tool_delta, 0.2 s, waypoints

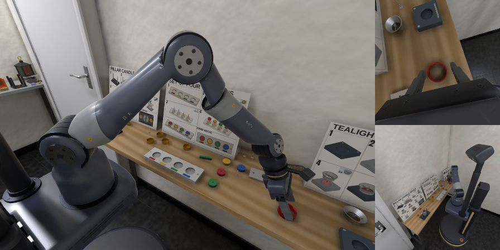R 329 496 342, 41 86 -29, -54 -2 -84, 65. Base. Camera 535, 1 51 86, 100 -1 0

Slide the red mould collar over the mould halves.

R499500501500500500500
